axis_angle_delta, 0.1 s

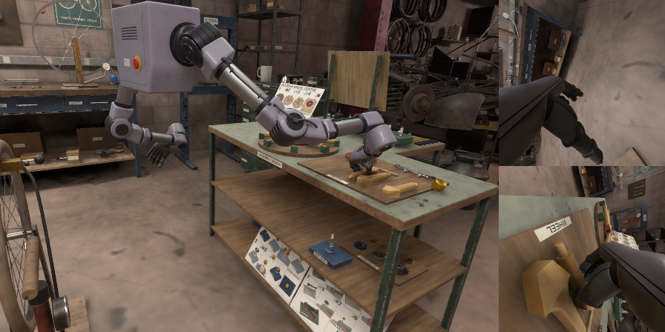R 579 -503 829, 58 -5 -81, 8 100 0, 20, tips 15 30 124, 22 64 125, 5 65 125, -12 41 59, -27 38 54. L 188 446 667, -52 1 -85, -22 -97 12, 96, tips 15 12 123, 26 -105 124, 5 -106 125, -16 -106 122, -40 -102 103. Base. Camera -502 -1049 1232, 63 70 -33, 75 -66 4

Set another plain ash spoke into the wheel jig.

right position: 0.0 0.0 2.1; gripper: 0.5; thumb: 0.4 3.2 -1.4; index: -0.1 -1.7 -0.6; middle: 0.0 -1.6 -0.7; ring: 0.0 0.1 -0.1; little: 0.0 0.1 -0.1
left position: 0.0 0.0 0.0; middle: 0.0 0.0 0.0
base: 0.0 0.0 0.0
